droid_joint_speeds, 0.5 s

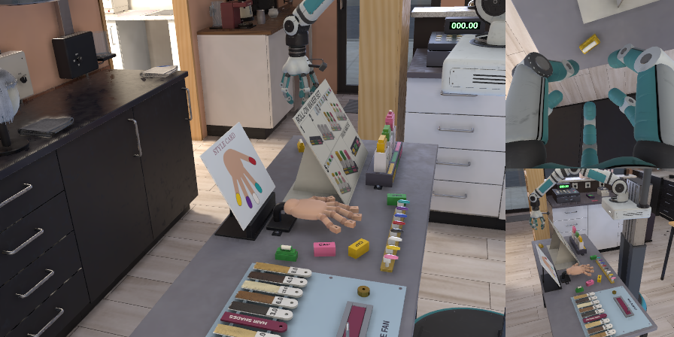R joints 17 62 68 0 50 -46, 697 -196 195, 0 0 -100, 88 48 0, 53, tips 0 -34 147, 45 -14 146, 20 28 146, -20 28 146, -45 -15 146. Torso joints 901. Base. Camera -14 1474 725, 44 -80 -40, -89 -45 -6

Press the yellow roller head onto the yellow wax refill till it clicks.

[-0.07, 0.47, -0.59, 0.00, 0.12, 0.07, 0.66, 0.000, 0.000, 0.000, 0.000, 0.000, 0.000, 0.000, 0.000, 0.000, 0.000, 0.000, 0.000, 0.000, 0.000, 0.000, 0.000, 0.000, 0.000, 0.000]
